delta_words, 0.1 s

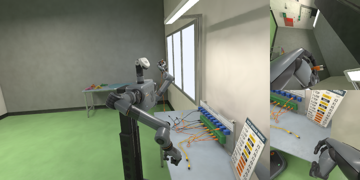R 159 655 899, -26 91 32, 95 31 -10, 12, tips 18 26 107, 26 66 109, 6 44 75, -13 40 67. L 299 122 1934, 39 -70 60, 88 10 -46, 1, tips 17 -33 108, 25 -56 109, 6 -45 64, -14 -43 56. Base. Camera 849, -2 22 98, 100 9 0

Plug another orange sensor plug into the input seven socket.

R right 0 open 1t500500500i500500500m500500499r500500501 L left 2 down 3 near 11 tipaway 2 ccw 2 close 1t502494498i499506497m500500500r500500501
